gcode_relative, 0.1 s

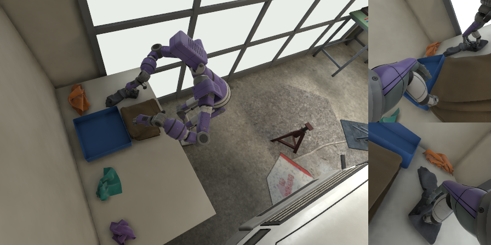R 568 -93 28, 2 0 -100, 100 -5 2, 27, tips 15 25 125, 21 67 125, 4 67 125, -13 68 122. L 526 265 164, 15 -8 -99, -85 50 -17, 51, tips 15 -14 124, 21 -80 126, 4 -80 126, -12 -81 122. Base. Camera 562 938 1469, -22 -43 -87, -97 21 15

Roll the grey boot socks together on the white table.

T1 G91 G1 X0.6 Y0.2 Z3.7 A0.1 B-1.7 C0.0 S32.2
T1 M100 (index) 0.0 1.1 0.0
T2 G91 G1 X0.0 Y0.0 Z0.0 A0.0 B0.0 C0.0 S51.7
